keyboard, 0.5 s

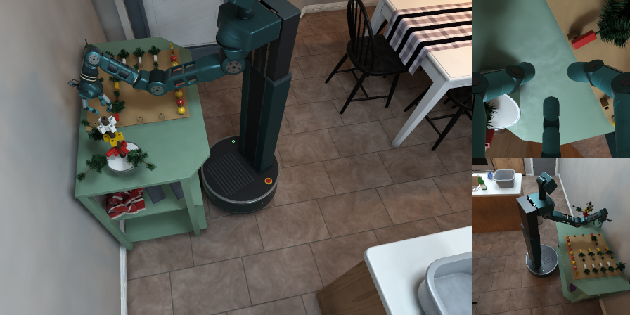R -564 1059 914, 9 100 -4, 74 -4 67, 38, tips 0 -28 153, 24 14 152, -24 14 152. Base. Camera 2048, 2 85 53, 100 -2 0

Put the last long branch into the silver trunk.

> d2 f39 w86 i5 e11
